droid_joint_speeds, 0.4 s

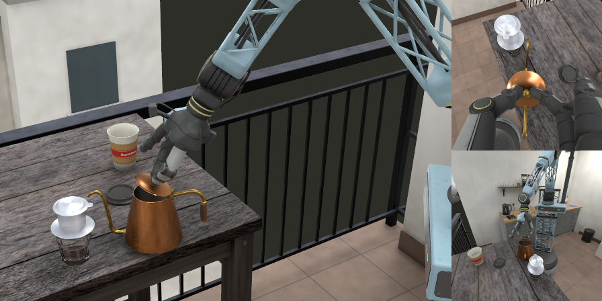R joints -6 34 -25 115 84 29 -16, 764 -98 1179, 49 16 -86, 32 -95 0, 11, tips 0 -19 175, 30 103 174, 0 15 177, -30 98 176. Torso joints 739. Camera 316 1315 2062, 18 -86 -49, -98 -21 2

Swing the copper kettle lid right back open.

[0.20, -0.11, 0.08, 0.36, 1.01, 0.27, -1.15, 1.00, 0.000, 0.000, 0.000, 0.000, 0.000, 0.000, 0.000, 0.000, 0.000, 0.000, 0.001, -0.003, 0.000]
